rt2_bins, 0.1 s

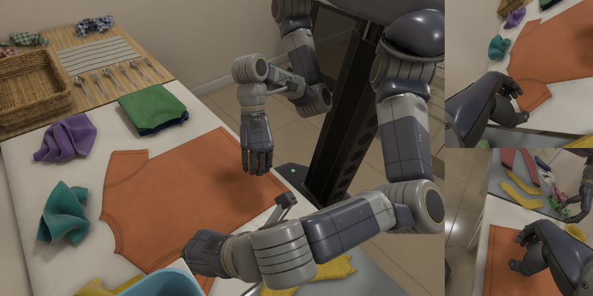R 370 141 854, 0 0 -100, 28 96 -1, 36, tips 15 21 125, 21 72 126, 4 72 125, -12 73 122, -28 75 109. L 587 345 870, -1 -1 -100, -58 81 0, 36, tips 15 -22 125, 21 -72 126, 4 -72 125, -12 -73 122, -28 -74 109. Base. Camera 664 558 1415, -29 -64 -71, -91 41 0

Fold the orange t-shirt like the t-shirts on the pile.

0 125 134 126 129 128 138 161 128 128 128 128 128 128 128 128 128 128 128 128 128 128 128 132 127 124 129 127 120 160 128 128 128 128 128 128 128 128 128 128 128 128 128 128 128 128 128 128
